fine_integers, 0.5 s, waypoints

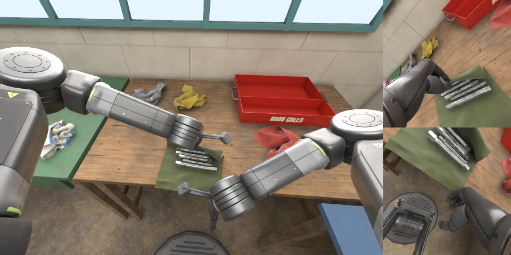R 219 -51 814, -43 6 -90, 89 -12 -44, 55, tips 15 12 124, 21 81 125, 4 82 125, -13 82 122, -28 84 109. L 431 14 886, -2 0 -100, -99 10 2, 0, tips 14 -42 125, 16 -55 126, 6 -45 62, -10 -43 56, -22 -42 51. Base. Head 4 46. Camera 96 5 1372, 66 5 -75, 7 -100 0
21864,-5126,81416,-20884,-18212,4140,5527,1465,1156,12421,2114,8148,12516,398,8219,12507,-1288,8177,12167,-2757,8436,10928,43147,1422,88625,20969,-23175,-184,0,1425,-4183,12499,1610,-5492,12608,621,-4508,6248,-1004,-4330,5571,-2181,-4159,5109,0,0,0,701,8037

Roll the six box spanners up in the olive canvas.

21862,-5120,81418,-20885,-18213,4140,5544,1472,1152,12422,2111,8215,12520,403,8232,12507,-1286,8193,12169,-2758,8434,10930,41042,1649,87161,20797,-22967,-627,44,2079,-8396,10046,2510,-1552,10061,619,-4500,6272,-1043,-4290,5559,-2115,-4081,5143,-3,8,0,716,8038
